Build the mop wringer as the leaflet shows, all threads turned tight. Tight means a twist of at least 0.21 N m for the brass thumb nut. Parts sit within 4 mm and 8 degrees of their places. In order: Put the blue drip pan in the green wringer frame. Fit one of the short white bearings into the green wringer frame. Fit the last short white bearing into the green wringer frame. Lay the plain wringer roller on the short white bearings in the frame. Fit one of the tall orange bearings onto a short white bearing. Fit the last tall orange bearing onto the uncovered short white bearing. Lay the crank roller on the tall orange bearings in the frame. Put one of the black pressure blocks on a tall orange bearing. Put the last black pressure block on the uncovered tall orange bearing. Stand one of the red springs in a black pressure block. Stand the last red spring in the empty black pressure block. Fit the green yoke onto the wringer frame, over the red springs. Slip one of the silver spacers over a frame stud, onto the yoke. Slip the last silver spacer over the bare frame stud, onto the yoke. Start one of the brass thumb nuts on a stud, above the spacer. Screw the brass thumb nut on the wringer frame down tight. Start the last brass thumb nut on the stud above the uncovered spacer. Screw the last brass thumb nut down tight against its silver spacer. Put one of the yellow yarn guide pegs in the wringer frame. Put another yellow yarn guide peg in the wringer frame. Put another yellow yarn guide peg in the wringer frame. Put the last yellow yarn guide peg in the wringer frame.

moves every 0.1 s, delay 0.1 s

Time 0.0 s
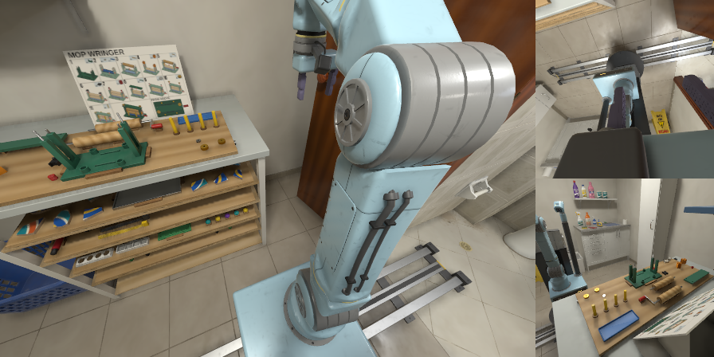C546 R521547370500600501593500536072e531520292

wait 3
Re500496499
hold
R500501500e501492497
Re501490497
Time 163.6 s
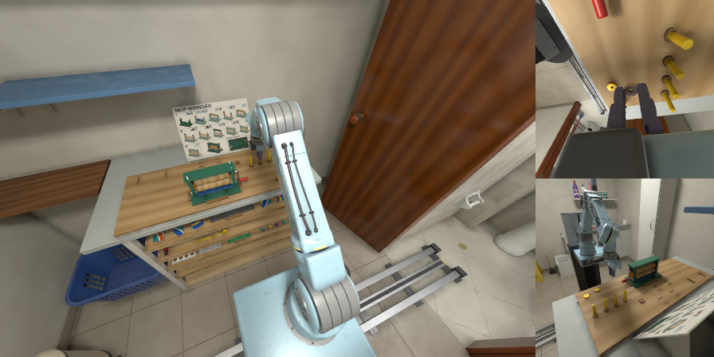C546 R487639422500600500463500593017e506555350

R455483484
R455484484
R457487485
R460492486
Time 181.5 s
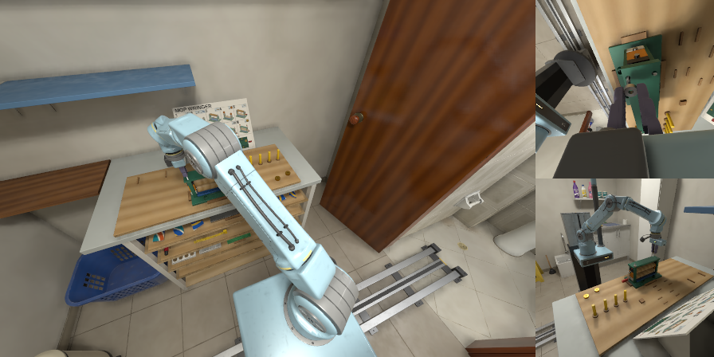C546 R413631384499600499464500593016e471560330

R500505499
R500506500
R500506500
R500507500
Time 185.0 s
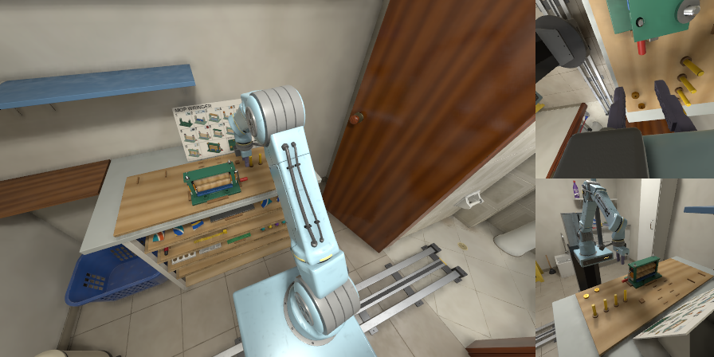C546 R478633403500600500464500593038e503543336

R552503515
R553506515
R551510515
R543518513
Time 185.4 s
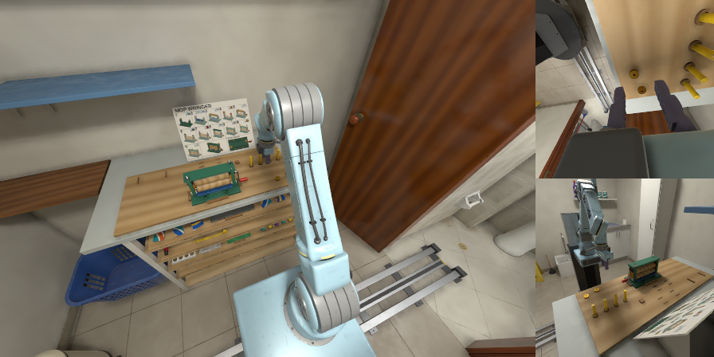C546 R501635409500600500464500593038e513543340

R533527510
R518534505
R506537501
R500538500
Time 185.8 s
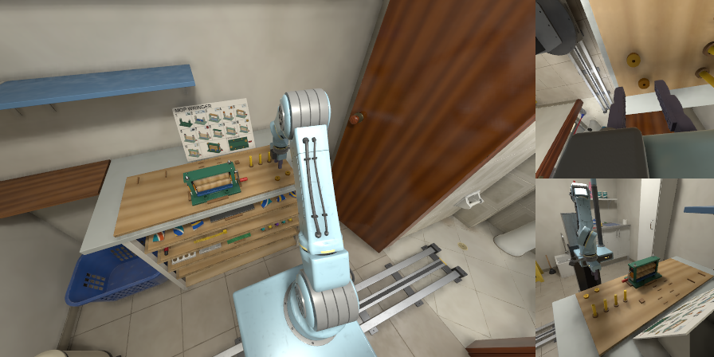C546 R513647413500600500464500593038e520548347

R500536500e495517515
R500530500
R499522499
R500512499
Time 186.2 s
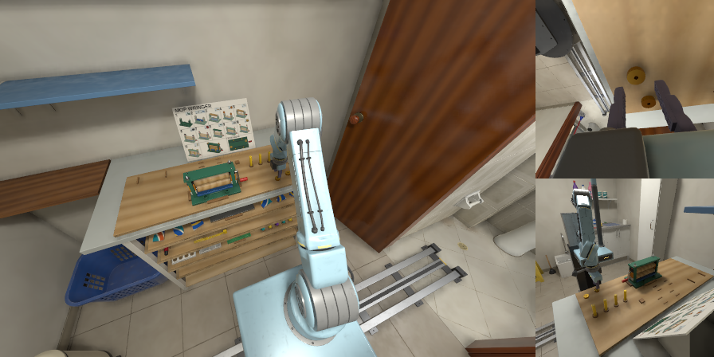C546 R513662413500600500464500593038e518555353

R500504500
hold
hold
R500507501
R501514501500499500500
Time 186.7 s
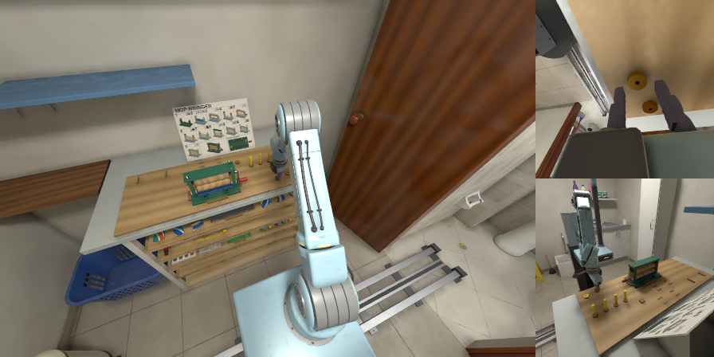C546 R513664413500600500464500593038e518556355

R500515503
R499510503
R499505502
hold
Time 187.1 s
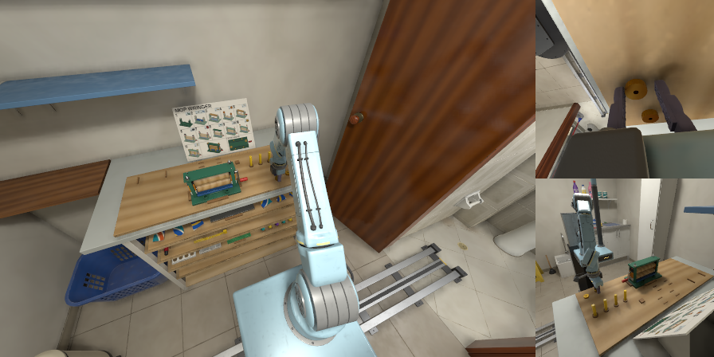C546 R513669414500600500463500593038e518560358

hold
R500500500500500500462
hold
hold
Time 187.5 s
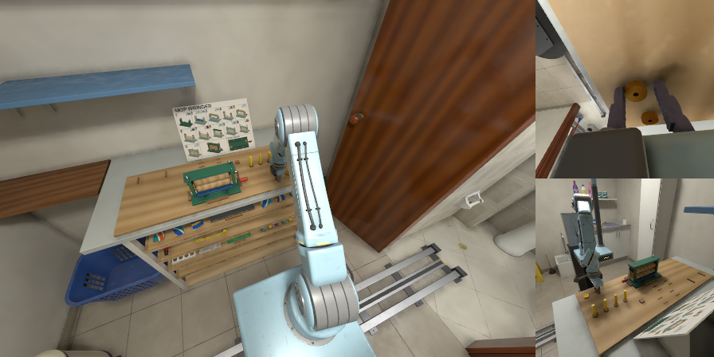C546 R512669414500600500463500593033e518560358

hold
hold
hold
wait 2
R500488500
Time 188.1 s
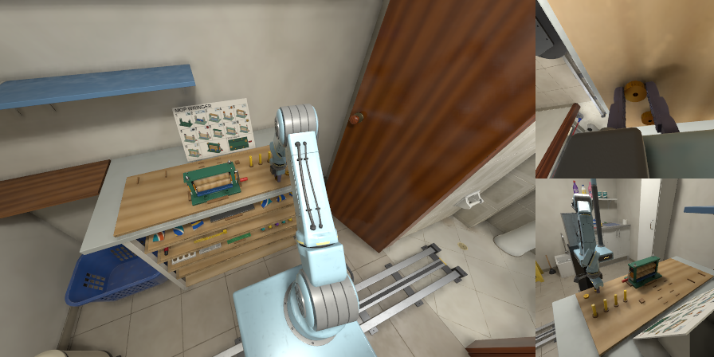C546 R512669414500600500463500593027e518560358

R499474500500499500500
R493461498500496500500
R486455496500493500500
R477456493500489500500
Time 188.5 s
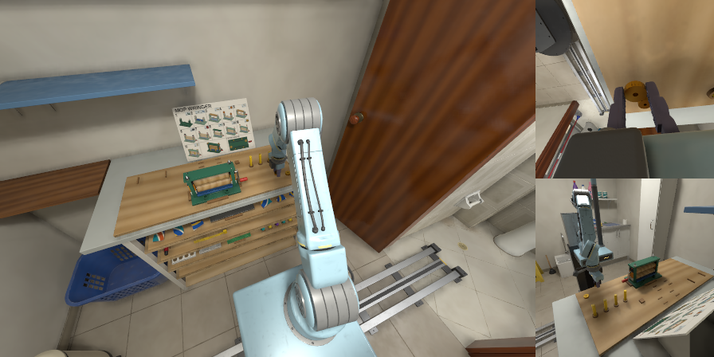C546 R511657414500600500459500591027e518555353

R470460491500486500500
R463467490500485500500e486485481
R458472488500485500500e483489483
R454477487499485500500
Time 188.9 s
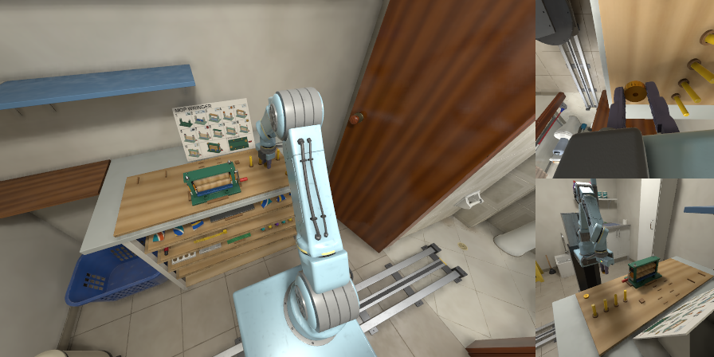C546 R497641409500600500441500581027e515546344

R454482487499485500500
R453487487500485500500
R451489485500484500500
R451491485500484500500
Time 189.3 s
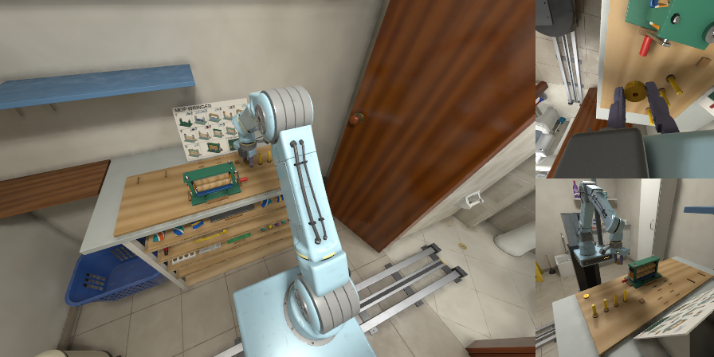C546 R476633403500600500424500565027e508544339

R452493486500485501500
R450494486500485501500
R450494486500485500500
R451494485500485500500
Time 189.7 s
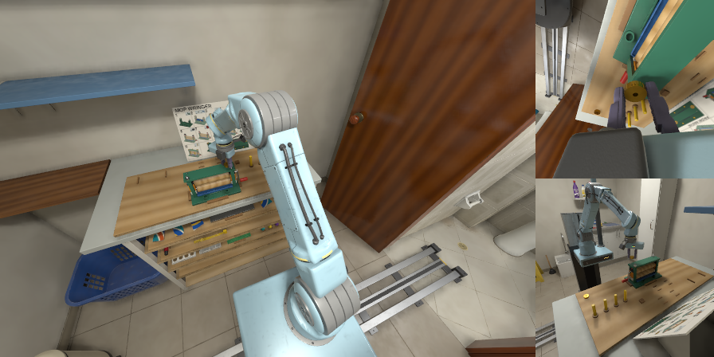C546 R455630396500600500411500546027e500545337

R450494485500485500500e474510496
R451495486500485500500
R451496486500486500500
R452498486500489500500
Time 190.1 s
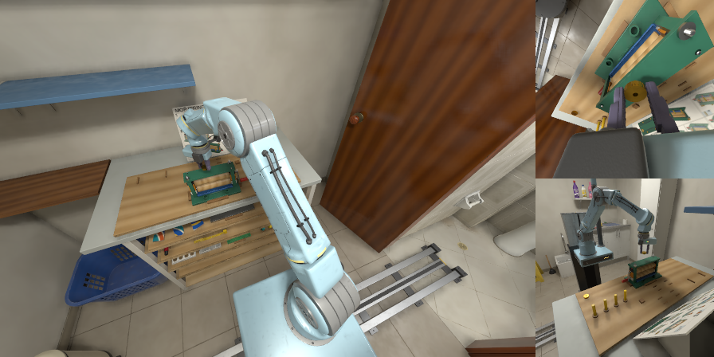C546 R433628390500600500403500524027e489550335

R457501487500492500500
R469506491
R482509495
R493506498
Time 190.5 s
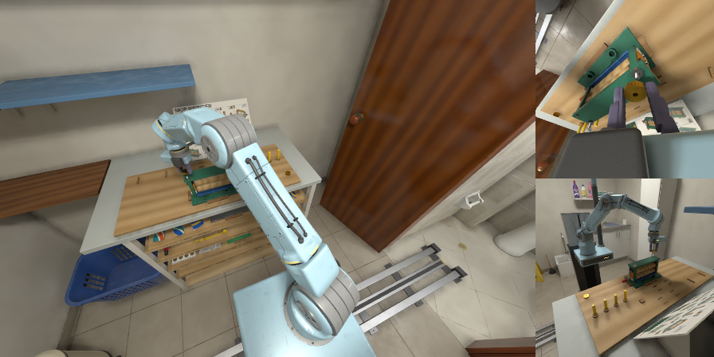C546 R417629385501600500401501515027e479557335

R498502499
hold
hold
R500500500500499500500
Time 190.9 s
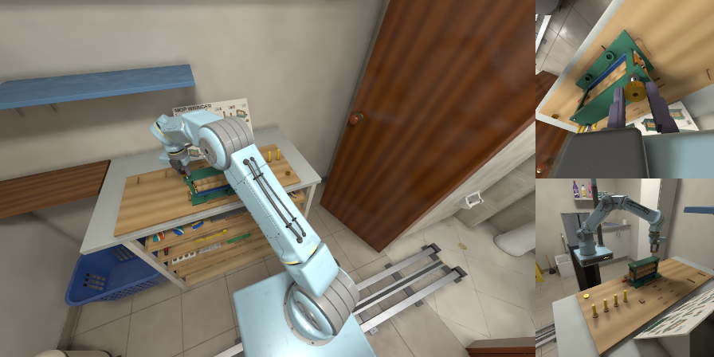C546 R416630384500600500401500515027e477558335

R500502500
R501504500500500501500
R501505500
R500504500
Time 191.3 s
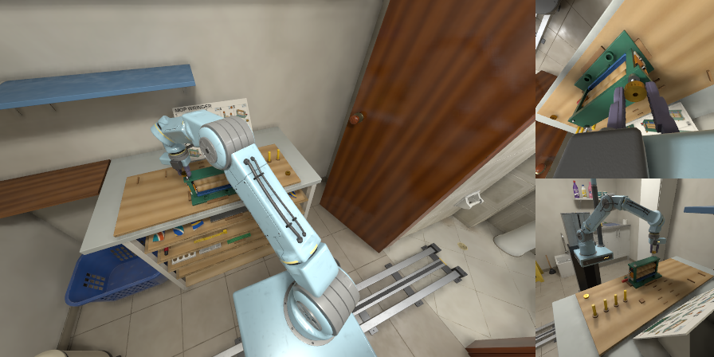C546 R416631384500600500401500515027e478558335

R499505500
R500506500
R500507500
R500506500
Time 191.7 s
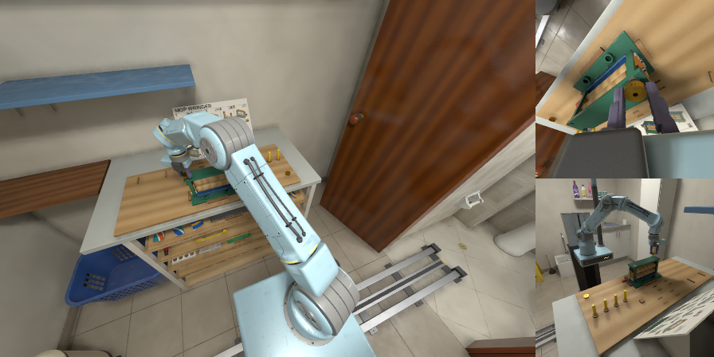C546 R416634384500600500401500515027e478559336

R500505500
hold
hold
R499503498500519499500
R498503497500538499500
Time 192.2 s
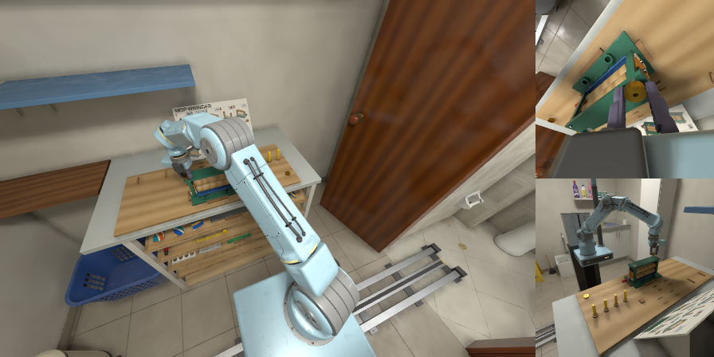C546 R416634385499600500401499514027e477559336

R497503496500549499500
R496503496500553500500
R495503497500555500500
R495503498500556499500e484504486
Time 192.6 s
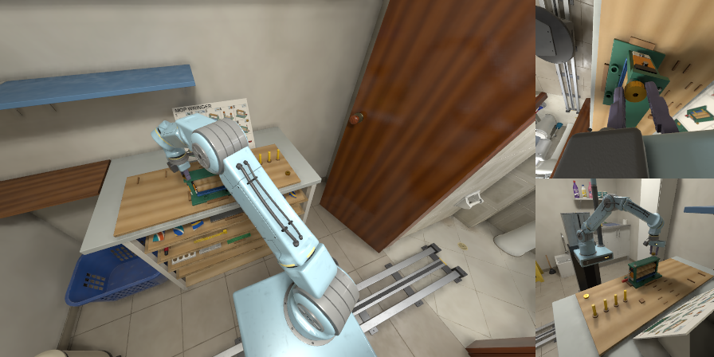C546 R415635383499600500431500572027e474558332

R494503499500557499500
R494503500500557499500
R494503501500558499500
R495503503501557499500
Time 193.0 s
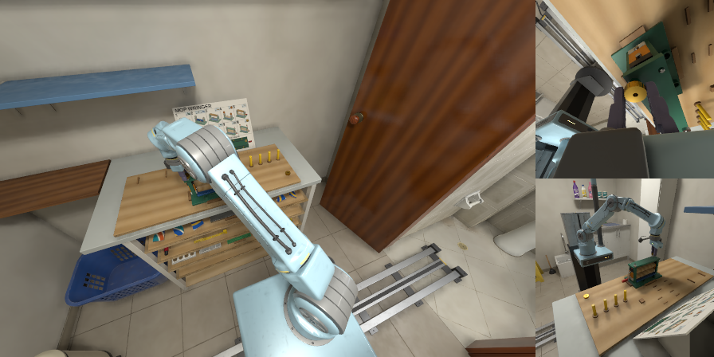C546 R412635382499600500508500600027e468560327

R495503504501558499500
R496503505500557500500
R497502506500557500500
R498502506500557500500e486513493
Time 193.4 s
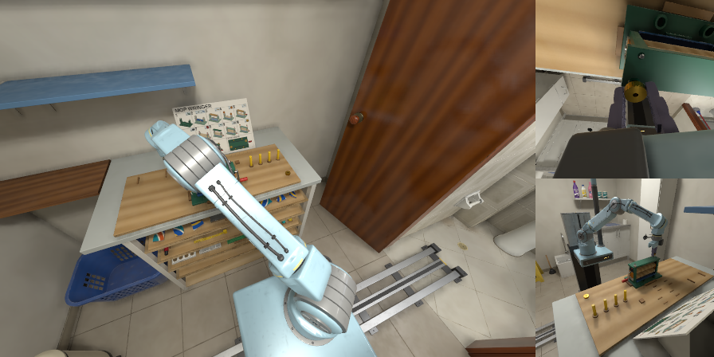C546 R410635383500600500580500560027e462564324

R499502506500558500500
R501502507500558500500
R502502506501557500500
R503502506501558500500
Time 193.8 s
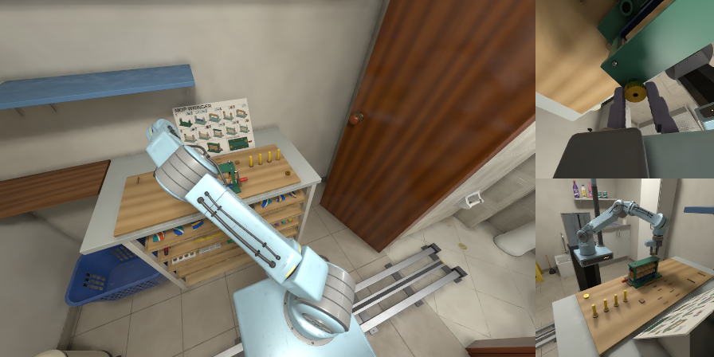C546 R410635386499600500598500480027e457569321

R504502505500558500500
R505502504500557500500
R505502503501557500500
R506502502501558500500e488512490
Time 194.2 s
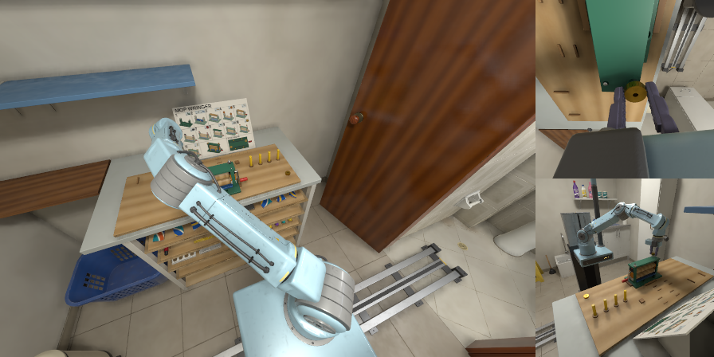C546 R411635388500600500550500414027e453573319

R506501501501557500500
R506501500501558500500
R505501499501558500500
R505501498501558500500
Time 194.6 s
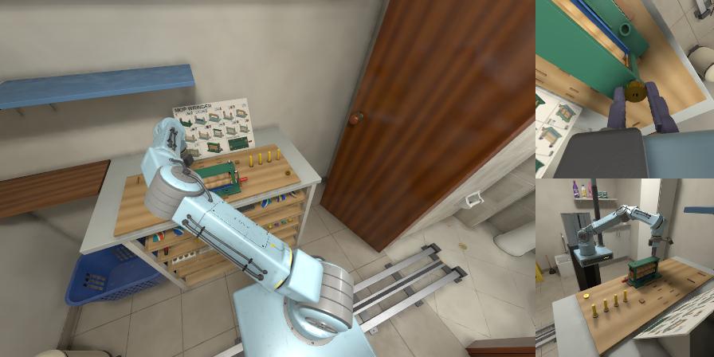C546 R414635388500600499468499405027e449577315

R504501497501557500500
R503501496501555500500
R502501498501536500500
Re495508496
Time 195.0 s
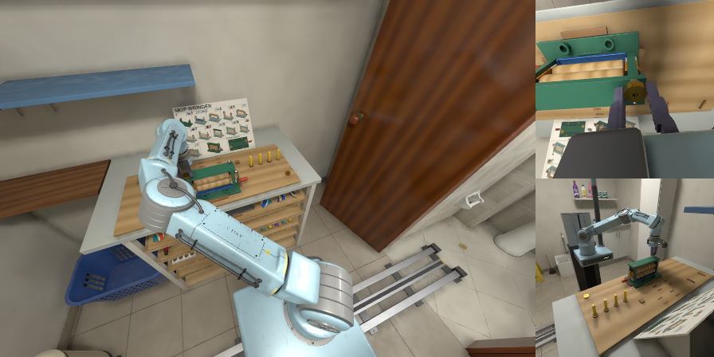C546 R416635386499600499408499460027e445582311

R500501501501503499500
hold
hold
R501501505500481500510
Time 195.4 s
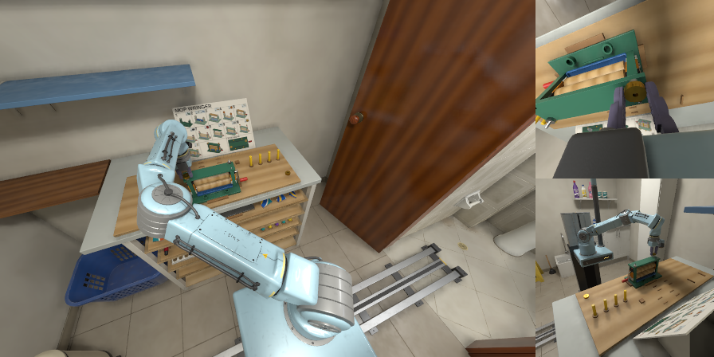C546 R416635386500600500404500472026e443584309

R501501508500460500508
R499501508500448499500
R495500505500443499500
R493500504499440500500
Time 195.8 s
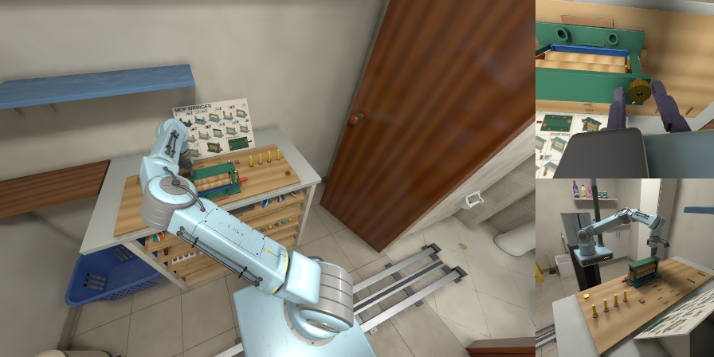C546 R416636388500600500429500430035e447580313

R492500504499441500500
R491500501500441500500e508493510
R491500498500440500500e506494508
R492500497499440500500e508494508
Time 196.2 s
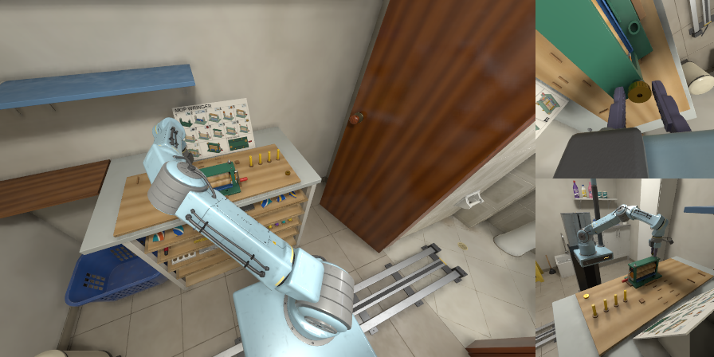C546 R412636389500600500511500401035e451576318

R493500496499441500500
R494500494499441500500
R495500491500442500500
R497500492500441500500
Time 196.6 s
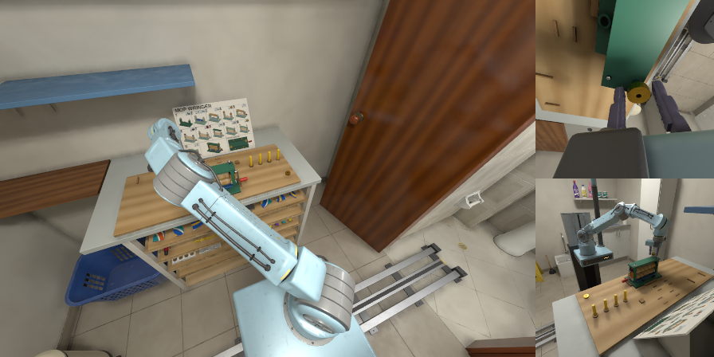C546 R409635387500600500585500447035e455572321

R499500491499440500500
R501500492499441500500
R503501491500441500500e510487501
R505500492500442500500e510487501
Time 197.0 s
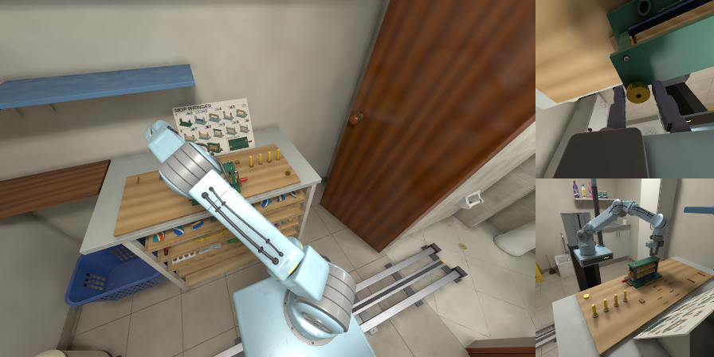C546 R409636384500600499595500533035e460567323

R506500493500444500500
R507500496500443500500
R508500497499443500500
R508500499499443500500
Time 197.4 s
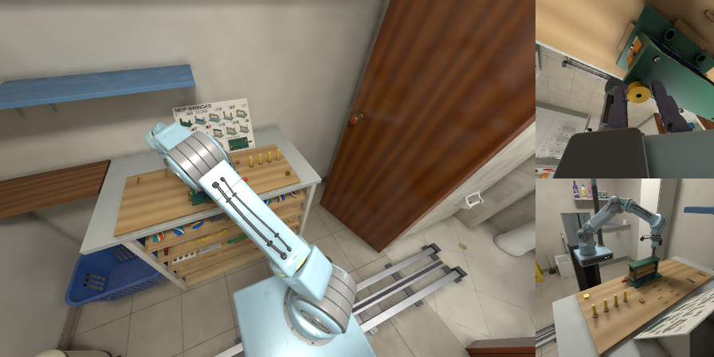C546 R411636381500600500537500593035e465561325

R508500501500444500500
R507500503500444500500
R506500505499445500500
R502500505499469500484
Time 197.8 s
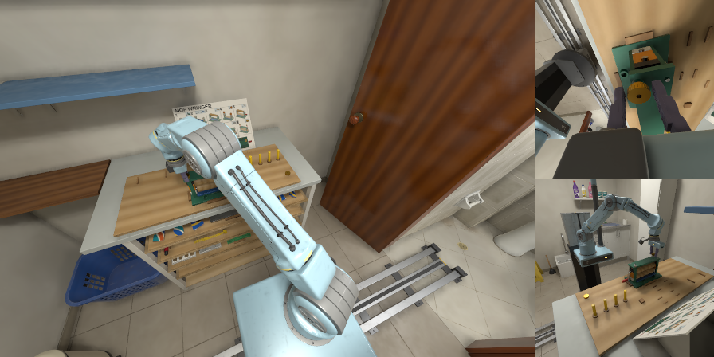C546 R415636381500600500454500589035e472559330

R498500501500509500500
R495501498501540500500e488502489
R494500498501553500500e485503486
R494500499500557500500e485505488
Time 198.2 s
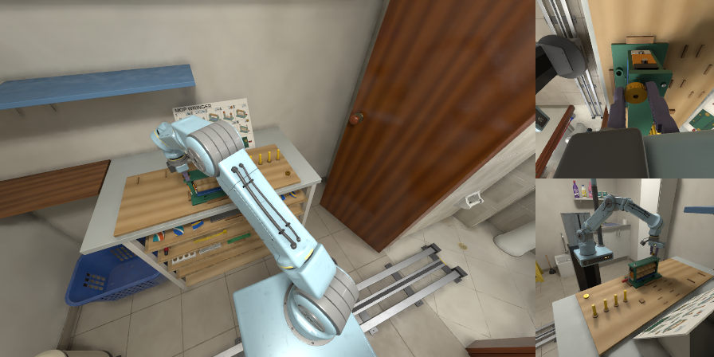C546 R414636382500600500454500589026e471559330

R494500500500557500500
R494500501501557500490
R495500503501557500500
R496500504501557500500
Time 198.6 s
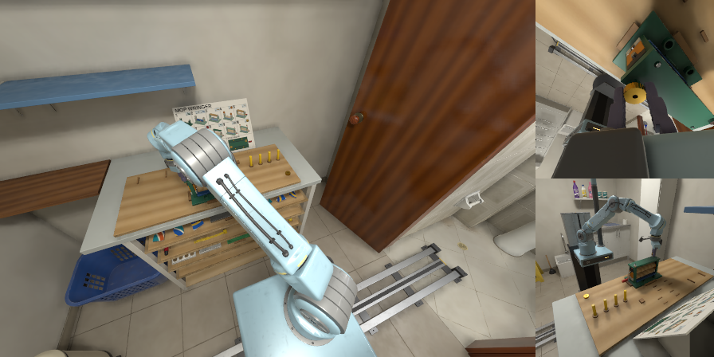C546 R412636382500600500537500593025e466562325

R497500505501557499500
R497500505501557499500
R499500506501558499500
R500500506501559499500e487513493
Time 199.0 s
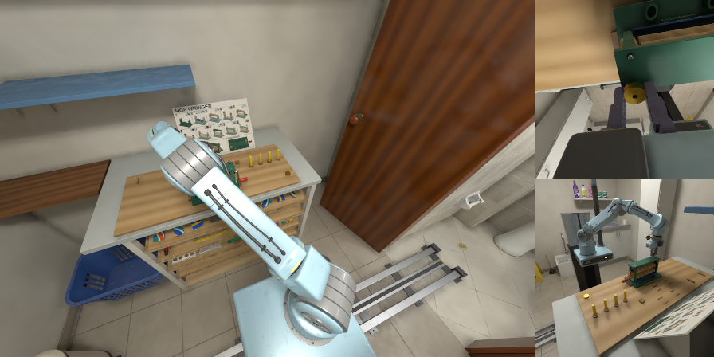C546 R410636384499600500594501533025e460566323

R502500506500559500500e487513493
R503499506500559500500
R504499506501560499500
R505499505501560499500
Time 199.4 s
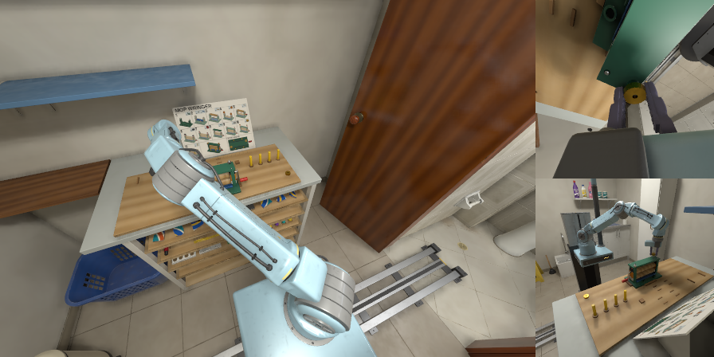C546 R410636386500600500591500458025e455571320

R506499503501559500500
R507499502501560500500
R507499501501560500500
R507499500501559500500
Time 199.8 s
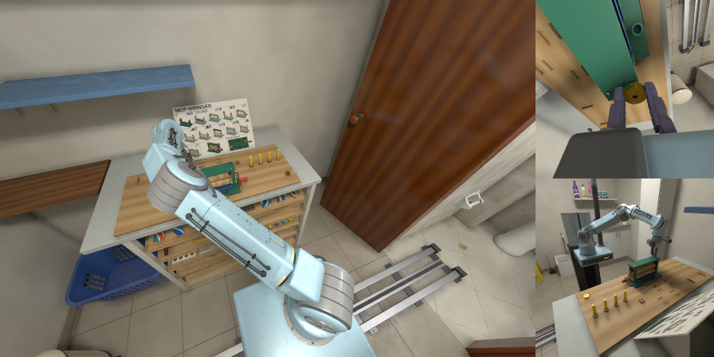C546 R413636388500600500512500401025e451575317

R506499498501560500500e488513487
R506498497501559500500e487515486
R505498496501560500500
R504498496501554499500
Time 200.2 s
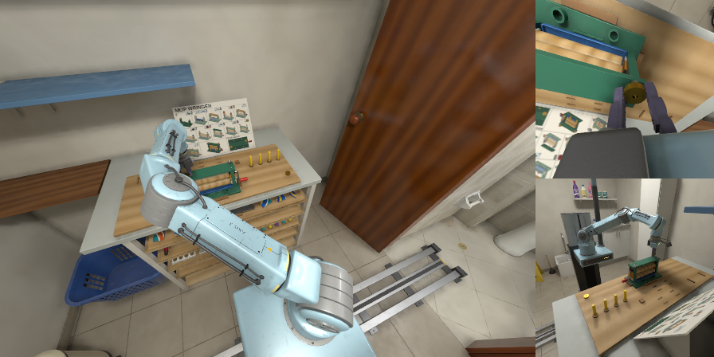C546 R415636387499600499430499429025e446580312

R502498498501532500500
R501498499501511500500
hold
hold
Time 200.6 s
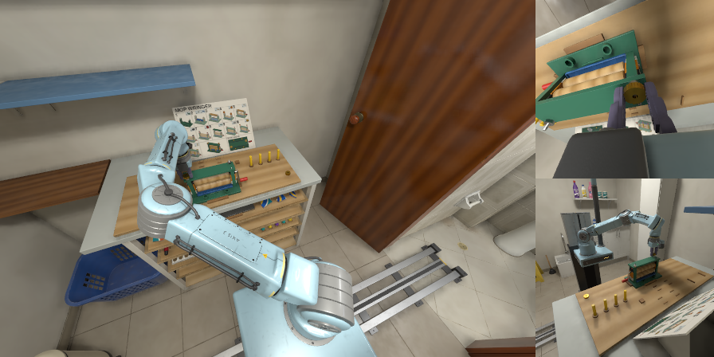C546 R416636386500600500404500472025e444584309

R501498504500480500510
R502498507500459500500
R500499508500447500500
R494501506500443500500
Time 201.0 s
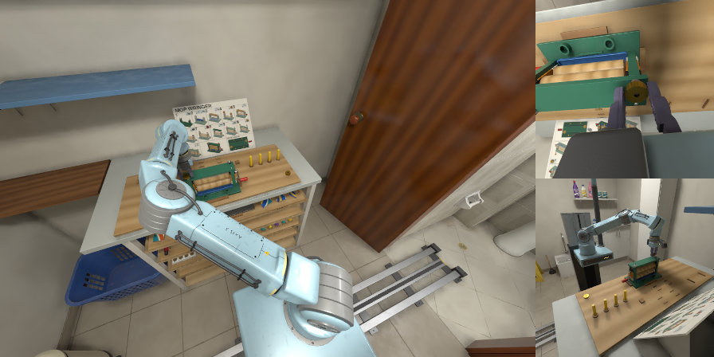C546 R416636387500600500416500445033e446581311

R492501504500441500500
R492500503499441499500e510493512
R491500501499441499500e508496511
R490501499499440500500
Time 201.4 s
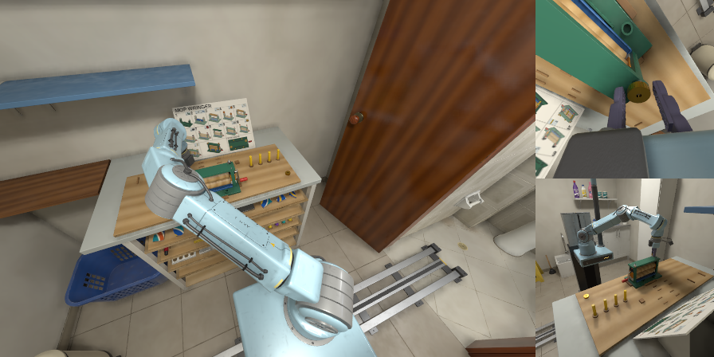C546 R413636389500600500488500401035e450577317

R492500497499441500500
R493500495500440500500
R494501493500441500500
R495500492499441500500
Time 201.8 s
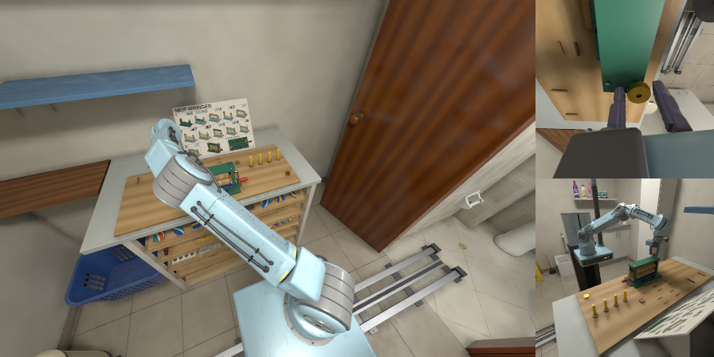C546 R410636388500600500571500429035e454573321

R497500492499441500500
R499500491499441500500e508489501
R501499491500441500500e509488500
R503500491500440500500e511486502
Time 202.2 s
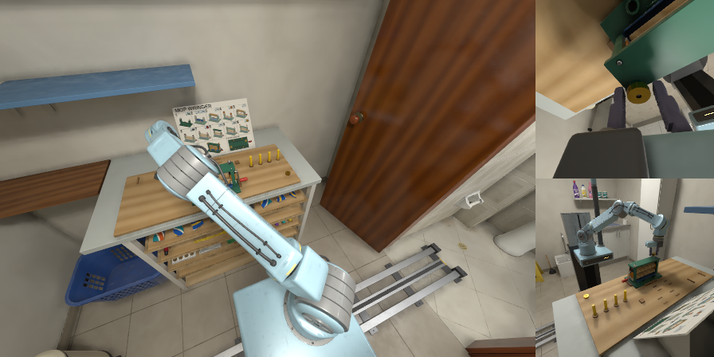C546 R408636385500600500599500510035e458568322

R505500493499442500500e513487504
R507500494499443500500
R507501496500444500500
R508500497500443500500
